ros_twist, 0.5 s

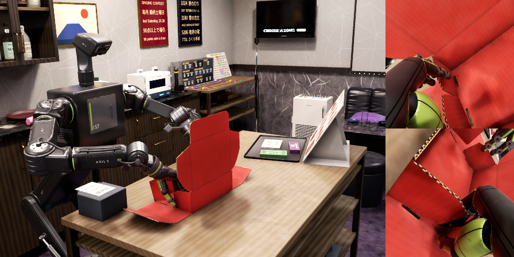R 570 -172 25, 37 -3 -93, 15 99 2, 7, tips 16 33 124, 21 55 125, 4 55 124, -12 54 122, -27 55 109. L 545 61 67, 9 1 -100, -99 12 -9, 96, tips 15 34 108, 21 -98 127, 3 -126 116, -12 -104 122, -28 -102 103. Base. Camera 1269 -1194 592, -51 82 -25, 85 52 -3

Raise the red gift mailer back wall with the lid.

right_twist: {linear: {x: 0.000, y: 0.000, z: 0.002}, angular: {x: 0.00, y: 0.00, z: 0.00}}
right_gripper: {position: 0.017}
right_thumb: {thumb_x: -0.002, thumb_y: -0.008, thumb_z: 0.002}
right_index: {index_x: 0.000, index_y: 0.014, index_z: 0.000}
right_middle: {middle_x: 0.000, middle_y: 0.018, middle_z: 0.002}
right_ring: {ring_x: 0.000, ring_y: 0.016, ring_z: 0.000}
right_little: {little_x: -0.002, little_y: 0.019, little_z: 0.000}
left_twist: {linear: {x: 0.000, y: 0.000, z: 0.000}, angular: {x: 0.00, y: 0.00, z: 0.00}}
left_gripper: {position: 0.096}
left_thumb: {thumb_x: 0.000, thumb_y: 0.003, thumb_z: -0.002}
left_index: {index_x: 0.000, index_y: 0.000, index_z: 0.000}
left_middle: {middle_x: 0.000, middle_y: 0.000, middle_z: 0.000}
left_ring: {ring_x: 0.000, ring_y: 0.000, ring_z: 0.000}
left_little: {little_x: 0.000, little_y: 0.000, little_z: 0.000}
cmd_vel: {linear: {x: 0.000, y: 0.000}, angular: {z: 0.000}}
